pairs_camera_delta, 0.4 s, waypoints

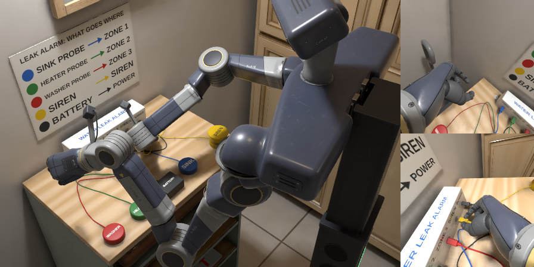R -225 -2 1548, -59 23 77, 67 -40 63, 1, tips 16 35 124, 16 58 125, 7 45 63, -10 43 56, -22 42 51. L -352 75 1195, -25 11 96, 92 -28 27, 13, tips 15 -27 124, 15 -67 126, 6 -43 74, -10 -40 66, -21 -39 60. Base. Camera 1072, -2 -74 -67

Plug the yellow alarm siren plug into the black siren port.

R: position x=-4 y=-1 z=+4 rotation rx=+0.1 ry=-0.2 rz=+0.0 grip=-1 thumb thumb_x=+3 thumb_y=+21 thumb_z=-8 index index_x=+4 index_y=-20 index_z=-8 middle middle_x=+0 middle_y=+0 middle_z=+0 ring ring_x=+0 ring_y=+0 ring_z=+0 little little_x=+0 little_y=+0 little_z=+0 | L: position x=-1 y=+0 z=+1 rotation rx=-0.1 ry=+0.0 rz=+0.0 grip=+1 thumb thumb_x=+0 thumb_y=+0 thumb_z=+0 index index_x=+0 index_y=+1 index_z=+0 middle middle_x=+0 middle_y=+0 middle_z=+0 ring ring_x=+0 ring_y=+0 ring_z=+0 little little_x=+1 little_y=+0 little_z=-1 | base forward=+0 left=+0 turn_left=+0.0
